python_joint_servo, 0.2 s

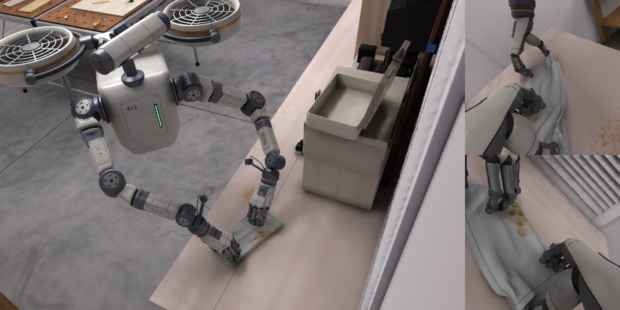R joints 59 -3 -94 52 58 -30 11, 481 147 17, 4 3 -100, 58 81 5, 62, tips 15 6 124, 21 83 125, 4 83 125, -13 84 122, -28 86 109. L joints -9 59 -12 88 102 -44 -69, 375 306 21, 9 -10 -99, -67 73 -13, 58, tips 15 -10 125, 21 -83 125, 4 -83 125, -12 -84 122, -27 -86 109. Torso joints 743. Camera 1235 44 1207, -71 16 -69, 30 95 -9
right.servo_j([1.033, -0.045, -1.647, 0.909, 1.009, -0.527, 0.197])
right.gripper.move(0.062)
right.move_thumb(0.015, 0.006, 0.124)
right.move_index(0.021, 0.083, 0.125)
right.move_middle(0.004, 0.083, 0.125)
right.move_ring(-0.013, 0.084, 0.122)
right.move_little(-0.028, 0.086, 0.109)
left.servo_j([-0.149, 1.027, -0.209, 1.532, 1.787, -0.762, -1.206])
left.gripper.move(0.058)
left.move_thumb(0.015, -0.010, 0.125)
left.move_index(0.021, -0.083, 0.125)
left.move_middle(0.004, -0.083, 0.125)
left.move_ring(-0.012, -0.084, 0.122)
left.move_little(-0.027, -0.086, 0.109)
torso.move(0.743)

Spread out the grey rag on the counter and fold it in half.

right.servo_j([1.045, -0.021, -1.642, 0.961, 0.982, -0.549, 0.232])
right.gripper.move(0.063)
right.move_little(-0.028, 0.085, 0.110)
left.servo_j([-0.168, 1.049, -0.192, 1.561, 1.792, -0.759, -1.185])
left.gripper.move(0.061)
left.move_thumb(0.016, -0.007, 0.125)
left.move_ring(-0.012, -0.085, 0.122)
